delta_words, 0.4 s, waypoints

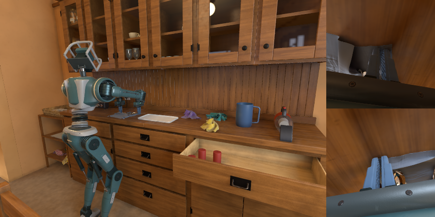R -258 400 1785, -1 100 0, -56 0 -83, 5. L -470 400 1869, 1 100 0, 56 0 83, 6. Base. Camera 599, -1 20 98, 100 3 0

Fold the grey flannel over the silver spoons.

R down 4 open 2 L right 1 down 3 away 1 tipaway 0 open 3 B500500500
